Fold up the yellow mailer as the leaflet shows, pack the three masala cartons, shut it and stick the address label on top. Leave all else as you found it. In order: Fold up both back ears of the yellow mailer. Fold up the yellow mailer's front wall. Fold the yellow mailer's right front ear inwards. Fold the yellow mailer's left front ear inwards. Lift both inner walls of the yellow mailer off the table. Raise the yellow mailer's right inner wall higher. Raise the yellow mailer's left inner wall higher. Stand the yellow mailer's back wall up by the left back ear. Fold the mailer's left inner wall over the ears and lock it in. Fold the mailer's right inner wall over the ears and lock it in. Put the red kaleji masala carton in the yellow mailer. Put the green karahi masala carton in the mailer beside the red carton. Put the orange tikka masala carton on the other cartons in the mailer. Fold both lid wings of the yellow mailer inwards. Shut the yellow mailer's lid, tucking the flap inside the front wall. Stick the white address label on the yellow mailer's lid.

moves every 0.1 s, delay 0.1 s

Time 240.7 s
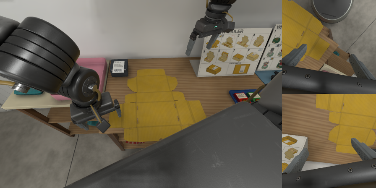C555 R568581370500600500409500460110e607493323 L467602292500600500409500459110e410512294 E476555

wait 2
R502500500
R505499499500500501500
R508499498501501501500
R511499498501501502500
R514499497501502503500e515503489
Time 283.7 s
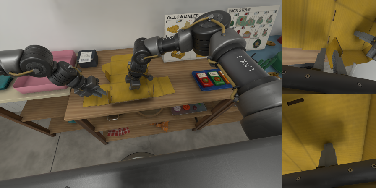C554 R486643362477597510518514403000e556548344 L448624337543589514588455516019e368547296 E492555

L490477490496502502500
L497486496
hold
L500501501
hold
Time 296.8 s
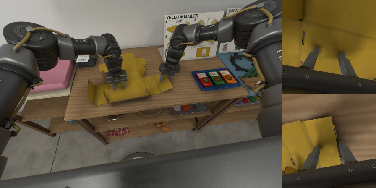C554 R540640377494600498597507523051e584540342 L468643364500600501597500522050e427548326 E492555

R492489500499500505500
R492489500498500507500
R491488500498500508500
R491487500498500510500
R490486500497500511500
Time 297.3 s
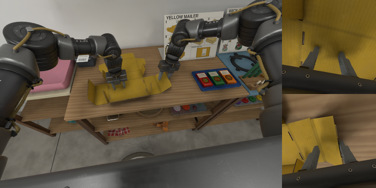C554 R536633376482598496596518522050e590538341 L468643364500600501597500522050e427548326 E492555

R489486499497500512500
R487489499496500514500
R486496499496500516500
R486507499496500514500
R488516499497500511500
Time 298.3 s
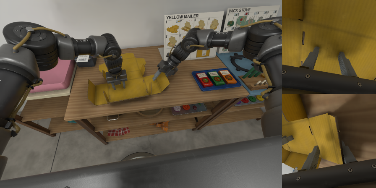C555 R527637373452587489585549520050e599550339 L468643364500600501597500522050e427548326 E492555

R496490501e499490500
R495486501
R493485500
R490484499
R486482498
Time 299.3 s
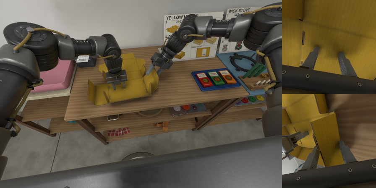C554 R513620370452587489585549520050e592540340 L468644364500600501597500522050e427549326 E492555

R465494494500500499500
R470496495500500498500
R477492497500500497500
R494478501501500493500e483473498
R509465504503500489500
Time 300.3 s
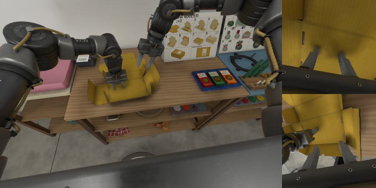C554 R505602368470595493593531521050e577522340 L468643364500600501597500522050e427548326 E492555

R500501503500500499500
hold
hold
R500502502500500500536 L500504499499500500485
L500493499
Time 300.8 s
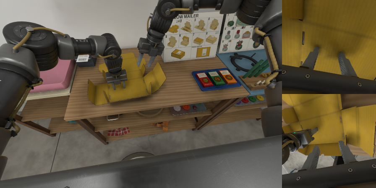C554 R505601368471595493593530521050e577522339 L468643364500600501597500522050e427548326 E492555

L500474499
R499500500500501500500 L499453500e494464496
R497501498499506499500 L499443499
R494504497497514498500 L496444498e492456491
R488509497494526497500 L480457493500500498500e475462488
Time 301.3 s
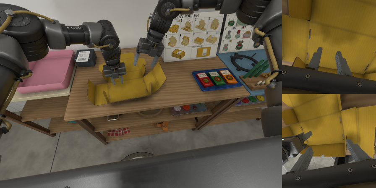C555 R504602368471596494594530516086e576523339 L468625363500600501598500522035e425532323 E492555

R483513496492536496500 L462472488501500496500e453472484
R480516494490542495500 L448485484501500494500
R479515494490544494500 L443492482501500493500
R480515494490544494500 L443497481501500493500
R481514494491544494500 L446499482501500494500
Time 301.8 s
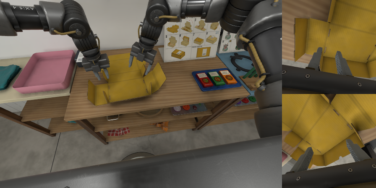C555 R496609366476597497584519450086e567531342 L446614356508600503597491522035e395525312 E492555

R482516493491544494500 L452506485501500495500
R481518493491543495500e472510500 L462514487500500496500
R484530495492536496500e475513500 L479520493500500497500
R489543497494527497500 L494520498
R495553498496515498500 L501513501
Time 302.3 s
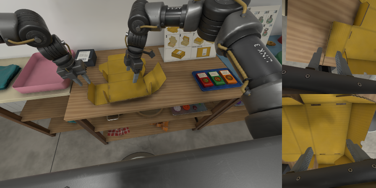C555 R487620363483598496531502405086e554539343 L428619350516599504596483522035e379531303 E492555

R499555500499506500500 L503505501
R501545500
R500533499
R500524499
R500518500
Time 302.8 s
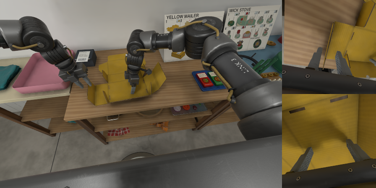C555 R486643362483598496523500403086e551554343 L428622350516599504596484522035e379532303 E492555

R500514500
hold
hold
hold
hold
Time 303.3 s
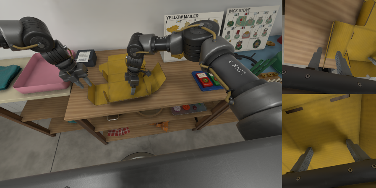C554 R486643363483598496523500403086e550554344 L428621350516599504596484522035e379532304 E492555

hold
hold
L499502504
hold
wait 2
L500508503
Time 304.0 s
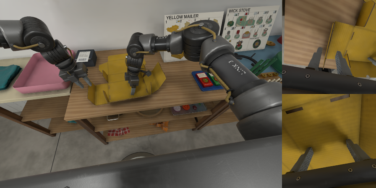C554 R486643363483598496523500403086e550554344 L428622351516599504596484522035e379532304 E492555

L502515503
R500514500 L503523503499500499500
L503527503
L503525503500500499500
L502519503
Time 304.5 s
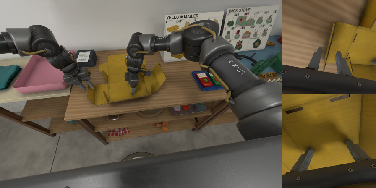C554 R486643363483598496523500403086e550554344 L429631351517599504596483522035e380539307 E492555

L501511503
hold
L500502502
hold
hold
hold
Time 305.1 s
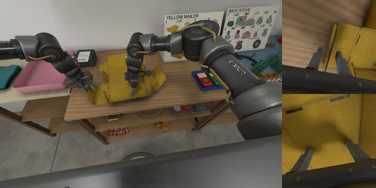C554 R486643363483598496523500403086e550554344 L430634351517598504596482522035e380541307 E492555

L500501502499500500497
hold
hold
L499501502500500499497
hold
L499502502500500500497
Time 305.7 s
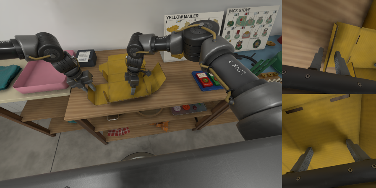C554 R486643363483598496523500403086e550554344 L429634351518598504596482522029e380541307 E492555

L500502502
L500502502500500500497
hold
L499502502499500500497
hold
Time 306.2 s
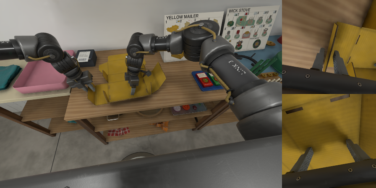C554 R486643363483598496523500403086e550554344 L429634351518598504596482522020e380541307 E492555

L500501502500500500497
hold
L500501502500500500497
hold
L500502502499500500497
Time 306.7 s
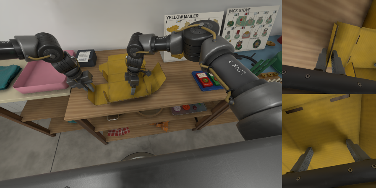C554 R486643363483598496523500403086e550554344 L430634351517598504596482522014e380541307 E492555

hold
L499502502500500500497
hold
L500501502500500500497
hold
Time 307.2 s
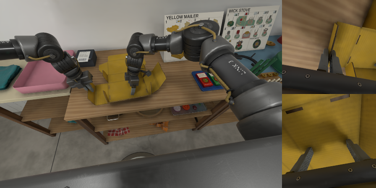C554 R486643363483598496523500403086e550554344 L430634351517598504596482522003e380541307 E492555

hold
hold
L500498502
L500493503500500499507
L502487503
L503483503
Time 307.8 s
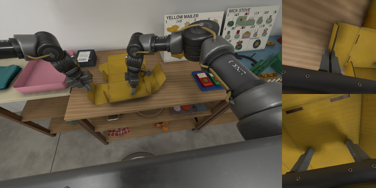C554 R486643363483598496523500403086e550554344 L430632351518598504596482522002e380539306 E492555

L507480504
L509479505500500499500
L513478505
L516480506
L518483507500500499500
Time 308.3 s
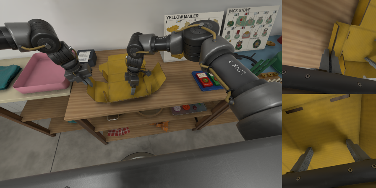C554 R486643363483598496523500403086e550554344 L434621352518598504596481522003e383533307 E492555

L520485507
L520489507500500498500
L520492507
L519494507
L517496507
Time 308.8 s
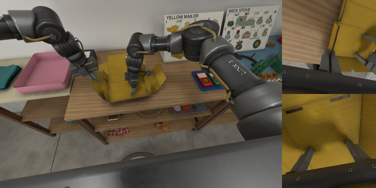C554 R486643363483598496523500403086e550554344 L444615355519598504596480522003e389530311 E492555

L514498506
L510499505
hold
hold
L495500501
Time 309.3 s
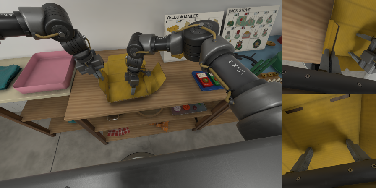C554 R486643363483598496523500403086e550554344 L449614356519598504596481522003e393530313 E492555

L488500500
L482502498e486497491
L479505498
L478508498
L479510498
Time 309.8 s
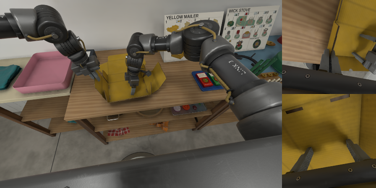C554 R486643363483598496523500403086e550554344 L442615354520598504595480522003e386530309 E492555

L483510499499500501500
L487509500
L492506501
hold
hold
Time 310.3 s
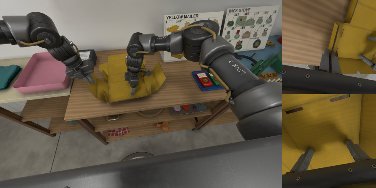C554 R486643363483598496523500403086e550554344 L436619353520598504595480522003e383532307 E492555

hold
L499502502500500501528
hold
L499502502
L499502502499500500500
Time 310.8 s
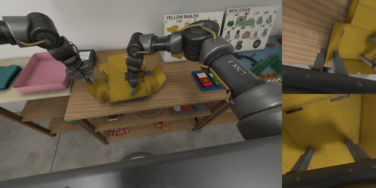C554 R486643363483598496523500403086e550554344 L436619353519598505596481522031e383532307 E492555

hold
hold
L499497502
L498489501
L495477502
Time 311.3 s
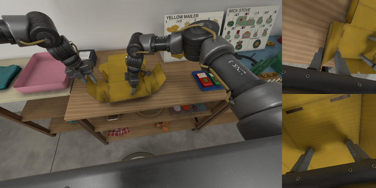C554 R486643363483598496523500403086e550554344 L436617353519598504596480522031e383531307 E492555

L493465503
L496465516499500501500
L504479538499500502500
L512494555499500503500
L515501563499500503500
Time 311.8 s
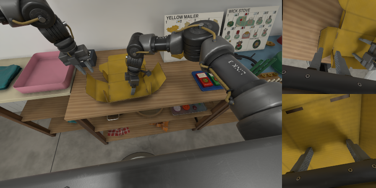C554 R486643363483599496523500403086e550554344 L436604365517598504596483522031e393524311 E492555

L514510557499500503500
L511522546
L508534533500500502500
L505542522
L503541514
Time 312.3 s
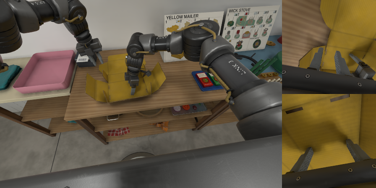C554 R486643363483598496522500403086e550554344 L441614384514599502597486522031e418534323 E492555

L502534509
L501522506
L500512504
hold
hold
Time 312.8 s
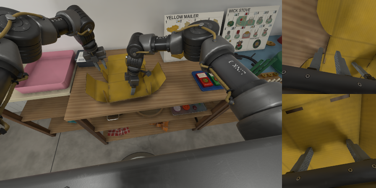C554 R486643363483598496523500403086e550554344 L442624387513599503597486522031e421540325 E492555

hold
hold
hold
L500503502
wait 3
L500512502500500498500
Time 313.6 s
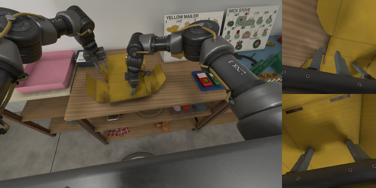C554 R486643363483598496523500403086e550554344 L442624387514599503597486522031e421541325 E492555

L501521502501500496500
L501527501501500495500
L501524502501500496500
L501516502
L500507502500500499500
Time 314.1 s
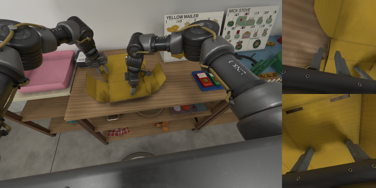C554 R486643363483598496523500403086e550554344 L443634386519598504596480522031e418547324 E492555

hold
L499502502
hold
L500502502500500500497
hold
hold
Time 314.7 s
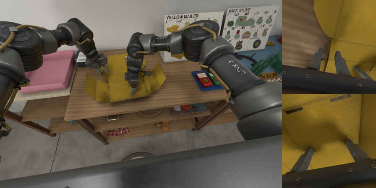C554 R486643363483598496523500403086e550554344 L443634386520598505595480522027e417547324 E492555

L499502502500500500497
hold
L500502502499500500497
hold
L500502502500500500497
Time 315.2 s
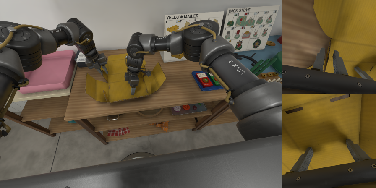C554 R486643363483598496523500403086e550554344 L443634386520598505595480522021e417548324 E492555

hold
L499502502500500499497
hold
L499502502499500500497
hold
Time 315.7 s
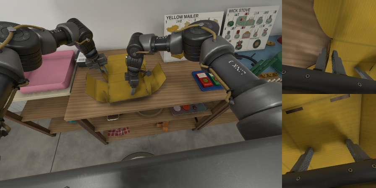C554 R486643363483598496523500403086e550554344 L443634386520598505595479522012e417548324 E492555

L500502502500500500497
hold
L499502502500500500497
hold
L500502502499500500497
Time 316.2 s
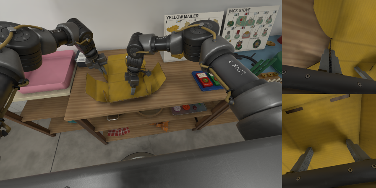C554 R486643363483598496523500403086e550554344 L443634386520598505595479522003e416548324 E492555

hold
hold
L501500499500500502507
L503496495501500505500
L506493488501499508500e493481497
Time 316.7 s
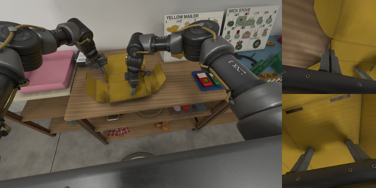C554 R486643363483598496523500403086e550554344 L443634386517598506596482522002e415546324 E492555

L508490482501499509500e496478497
L509492480502499510507e496482497
R501514500500500500500 L510494479504499510500
L509498478507499508500
L508502478508500506500
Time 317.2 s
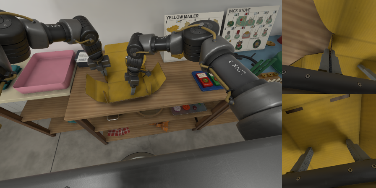C554 R486643363483598496523500403086e550554344 L447629378499599515597498522003e412537322 E492555

L507505478509500503500
L507509478509500503500
L506512479510501502500
L506516480510501502500
L505517482510500502500
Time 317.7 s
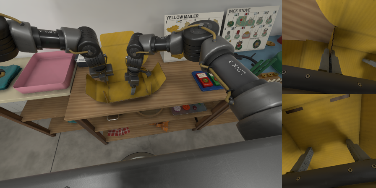C554 R486643363483598496523500403086e550554344 L449631367492594534597500523003e407537321 E492555

L505518485509500502500
L504515490505501501500
L502510496
L501506499499501499500
hold
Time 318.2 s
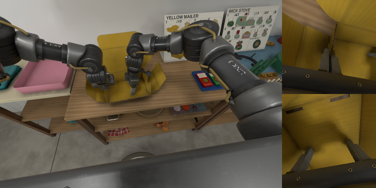C554 R486643363483599496523500403086e550554344 L451635362490589545597500523003e408540321 E492555

hold
hold
R501505500
R501494500
R501474500e505478501 L501504501
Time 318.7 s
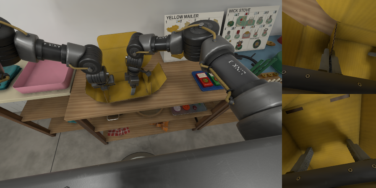C555 R486643362484599496523500403086e551553343 L451635361490589544597500522003e408540320 E492555

R500453500
R503444500 L500503500500500500500
R510448499500500499500
R526465499500500497500
R541482499500499496500e532481499
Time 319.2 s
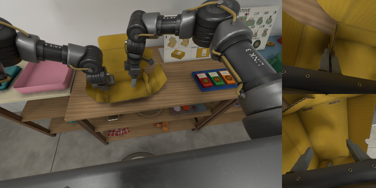C555 R491620362485599497523501403086e557538343 L451636362490589545598500522003e408541321 E492555

R550494499500500496500e537480497
R549497499501500496500e535482496
R540499498501500496500 L500503500
R529500499500500497500
R516501500
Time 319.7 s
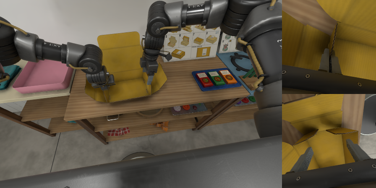C555 R512617361491600498523500403086e573530342 L451635362490589544597500522003e408540321 E492555

hold
hold
hold
hold
R500501500
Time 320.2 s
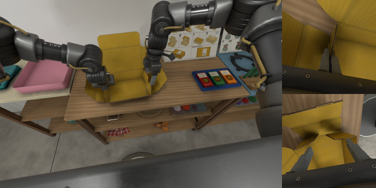C555 R514617361491600498523500403086e574530341 L451635361490589545597500522003e408540320 E492555

R501501499
hold
hold
hold
R500507498
R500513495500501500500
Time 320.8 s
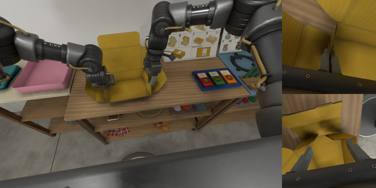C555 R514618361491600498523500403086e574531342 L451635361490589545597500522003e408540321 E492555

R500516497
R500514503
R498510508
R497506512
R496506513
